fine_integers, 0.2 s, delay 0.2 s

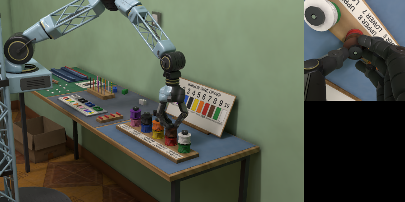R 582 -539 119, 1 0 -100, -76 65 -1, 24, tips 0 -22 176, 30 15 177, 0 25 178, -30 14 177. Base. Camera -383 -2140 821, 45 84 -31, 88 -47 1
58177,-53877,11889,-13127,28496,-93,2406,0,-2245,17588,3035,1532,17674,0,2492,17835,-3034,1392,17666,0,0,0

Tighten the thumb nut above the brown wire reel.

58098,-53842,11768,-13127,28496,-91,2650,0,-2354,17591,3034,1752,17674,0,2597,17839,-3034,1613,17666,9,0,0
